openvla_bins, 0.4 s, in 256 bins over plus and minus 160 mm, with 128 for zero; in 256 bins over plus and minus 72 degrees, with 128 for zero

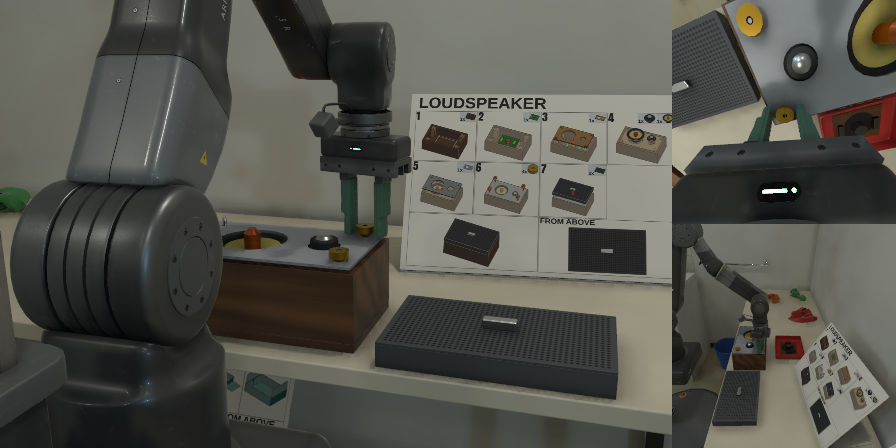R 39 3 987, 2 97 26, -85 -12 52, 34. Base. Camera 381, -1 -97 -26

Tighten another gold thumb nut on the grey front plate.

128 128 128 128 128 128 0 128 128 128
